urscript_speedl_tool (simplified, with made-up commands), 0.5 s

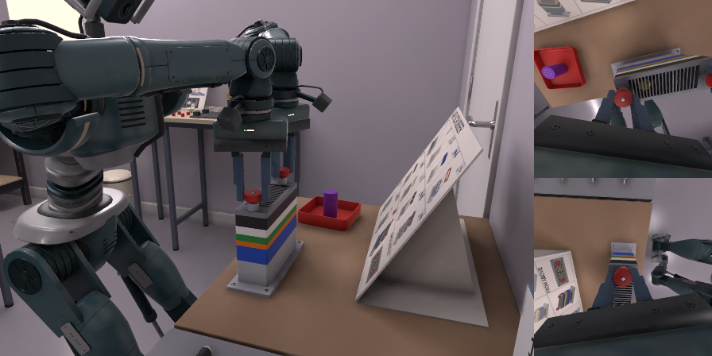R -25 222 633, 0 100 0, -100 0 9, 29. L 25 222 771, 0 100 1, -73 0 -69, 28. Base. Camera 393, 0 30 95, 100 1 0

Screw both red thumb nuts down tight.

right: speedl(in_tool([0.001, 0.001, 0.000, -0.01, 0.00, -2.06]), a=5)
right: rq_move(162)
left: speedl(in_tool([0.000, 0.001, 0.001, 0.01, -0.01, -2.06]), a=5)
left: rq_move(164)
set_base([0.000, 0.000, 0.000])
